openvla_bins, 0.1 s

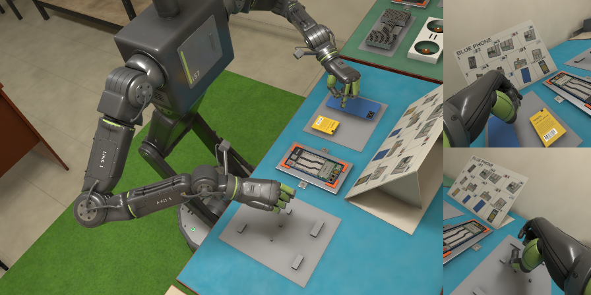R 161 130 1034, 61 34 72, 78 -5 -63, 16, tips 17 25 106, 17 68 107, 7 43 74, -10 40 66, -21 39 60. L 371 -132 1195, 15 92 37, -56 -23 80, 0, tips 21 -44 80, 17 -47 124, 6 -44 74, -10 -40 66, -22 -39 59. Base. Camera 1010, -18 -61 -77

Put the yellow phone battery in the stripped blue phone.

128 128 128 128 128 128 42 128 128 128 128 128 128 128 128 128 128 128 128 128 128 128 128 128 128 128 128 128 0 128 130 141 127 117 130 128 128 128 128 128 128 128 128 128 128 128 128
